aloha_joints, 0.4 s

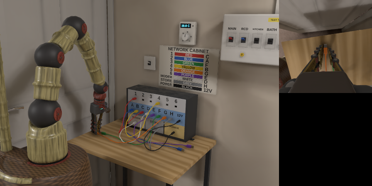R joints -12 14 38 97 20 29 -84, 540 160 27, 3 17 -98, 98 -19 0, 20. Torso joints 177. Camera -710 -880 678, 83 49 -25, 51 -86 1
[-0.217, 0.242, 0.655, 1.690, 0.343, 0.504, -1.464, 0.15, 0.177]

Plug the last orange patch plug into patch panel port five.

[-0.195, 0.241, 0.666, 1.695, 0.349, 0.497, -1.493, 0.14, 0.177]
